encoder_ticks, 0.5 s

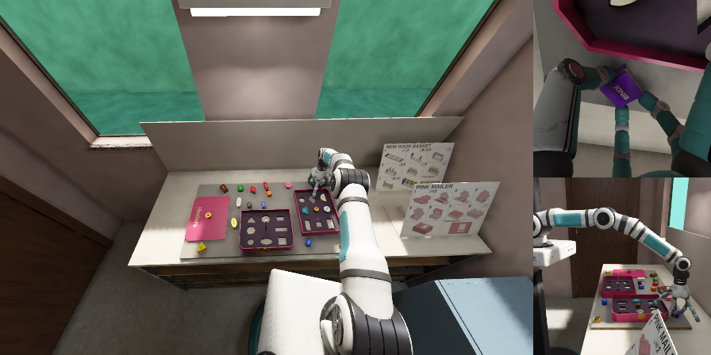R joints -2 77 46 0 57 -60, 774 31 41, 0 0 -100, 46 89 0, 40, tips 0 -27 147, 113 -36 129, 16 23 147, -17 23 147, -113 -36 129. Torso joints 738. Base. Camera 21 202 921, 64 13 -76, 20 -98 0
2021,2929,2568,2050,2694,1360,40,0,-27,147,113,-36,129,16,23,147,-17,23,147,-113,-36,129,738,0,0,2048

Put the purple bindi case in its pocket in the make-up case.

2020,2898,2599,2050,2695,1361,22,0,-24,146,109,-35,133,14,19,146,-15,20,146,-108,-35,134,738,0,0,2048
